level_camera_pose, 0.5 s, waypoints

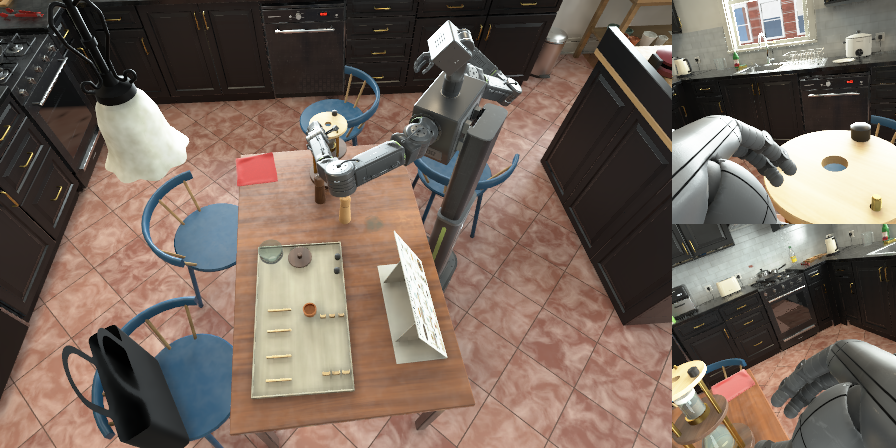R 377 1068 1619, -53 50 -68, -79 0 62, 27, tips 13 20 105, 18 59 106, 3 59 106, -11 60 102, -23 61 92. L -58 1144 1293, 35 79 50, 59 23 -77, 38, tips 13 -14 105, 20 -65 106, 5 -65 105, -8 -33 56, -17 -33 50. Base. Camera 1516, 0 81 58, 100 0 0
R594767655447550432421500562027t500500500i500500500m500500500r500500500l500500500 L486786573535579550559523423038t500500500i500500500m500500500r500500500l500500500 B500500500

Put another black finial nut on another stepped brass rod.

Rr500499500 L483816536550571549543529414038t500499500
